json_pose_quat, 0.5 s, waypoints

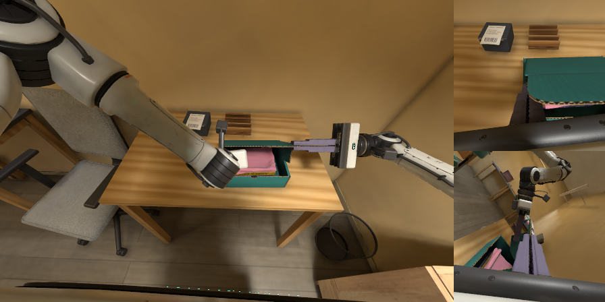R 485 -183 226, -5 100 0, 65 4 76, 3. L 505 36 138, 70 3 -71, 14 -99 8, 2. Base. Head 3 49. Camera 148 4 574, 66 3 -75, 5 -100 0
{"right": {"position": [0.485, -0.183, 0.226], "rotation": [0.263, -0.228, -0.670, -0.656], "gripper": 0.003}, "left": {"position": [0.505, 0.036, 0.138], "rotation": [0.013, 0.922, 0.079, 0.378], "gripper": 0.002}, "base": [0.000, 0.000, 0.000], "head": [0.051, 0.850]}

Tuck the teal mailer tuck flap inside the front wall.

{"right": {"gripper": 0.000}, "left": {"position": [0.505, 0.037, 0.137], "rotation": [0.013, 0.924, 0.079, 0.374], "gripper": 0.018}}
